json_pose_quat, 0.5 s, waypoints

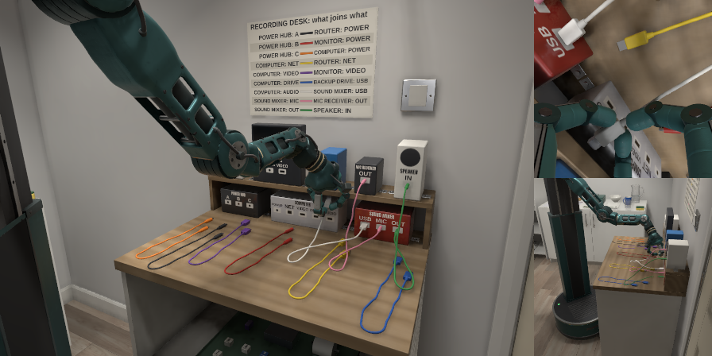R 540 388 78, 19 24 -95, -97 17 -15, 14, tips 0 -17 136, 11 6 133, -14 8 135. Base. Camera 213 -501 430, 17 95 -26, 98 -18 -2
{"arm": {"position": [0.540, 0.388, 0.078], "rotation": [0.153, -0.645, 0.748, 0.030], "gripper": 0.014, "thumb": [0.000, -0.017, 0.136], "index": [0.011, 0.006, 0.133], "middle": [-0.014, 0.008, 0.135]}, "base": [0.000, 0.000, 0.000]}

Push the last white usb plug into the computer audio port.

{"arm": {"position": [0.545, 0.395, 0.081], "gripper": 0.000, "thumb": [0.000, -0.011, 0.132], "index": [0.008, 0.004, 0.130], "middle": [-0.006, 0.003, 0.130]}}
